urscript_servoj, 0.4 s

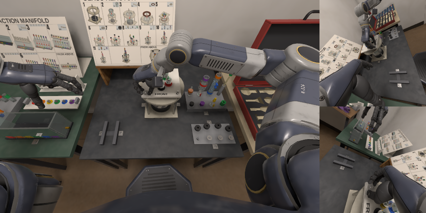R joints 30 91 -84 102 88 -59 8, 435 27 168, 0 0 -100, 40 92 0, 16, tips 15 31 124, 24 61 125, 6 63 125, -10 43 56, -22 42 51. L joints 80 77 -53 105 111 -99 -35, 368 295 244, 0 -1 -100, -43 90 -1, 96, tips 15 11 123, 24 -105 124, 6 -105 125, -10 -40 66, -22 -39 59. Torso joints 497. Base. Camera 102 -5 569, 53 -5 -84, -8 -100 0
servoj([0.5151, 1.5963, -1.4677, 1.7821, 1.5372, -1.0242, 0.1341]) # right
rq_move(213) # right
set_thumb([0.015, 0.031, 0.124]) # right
set_index([0.024, 0.061, 0.125]) # right
set_middle([0.006, 0.063, 0.125]) # right
set_ring([-0.010, 0.043, 0.056]) # right
set_little([-0.022, 0.042, 0.051]) # right
servoj([1.4016, 1.3478, -0.9330, 1.8308, 1.9410, -1.7268, -0.6059]) # left
rq_move(0) # left
set_thumb([0.015, 0.011, 0.123]) # left
set_index([0.024, -0.105, 0.124]) # left
set_middle([0.006, -0.105, 0.125]) # left
set_ring([-0.010, -0.040, 0.066]) # left
set_little([-0.022, -0.039, 0.059]) # left
set_torso([0.497])
set_base([0.000, 0.000, 0.0000])

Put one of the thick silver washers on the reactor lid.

rq_move(191) # right
set_thumb([0.015, 0.026, 0.125]) # right
set_index([0.024, 0.065, 0.126]) # right
set_middle([0.006, 0.068, 0.125]) # right
set_ring([-0.010, 0.044, 0.056]) # right
set_little([-0.021, 0.042, 0.051]) # right
set_index([0.024, -0.105, 0.125]) # left
set_ring([-0.010, -0.040, 0.065]) # left
set_little([-0.021, -0.039, 0.059]) # left
